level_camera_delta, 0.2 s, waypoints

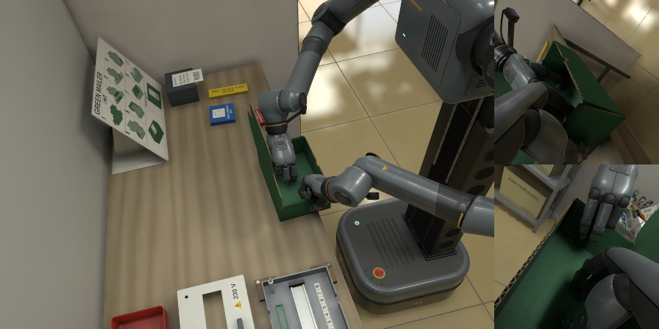R 12 956 771, -1 100 2, 13 2 -99, 29, tips 17 26 123, 26 74 125, 6 68 124, -13 40 66. L 67 935 632, -36 93 -9, 26 1 -96, 17, tips 17 -34 122, 26 -69 125, 6 -67 124, -13 -41 61. Base. Camera 1776, -9 76 64, 99 12 0

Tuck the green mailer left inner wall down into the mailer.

R501512508503500500485t500500500i499489499m500500500r500500500 L500502497502501508485t503485495i499513497m500507498r500500500
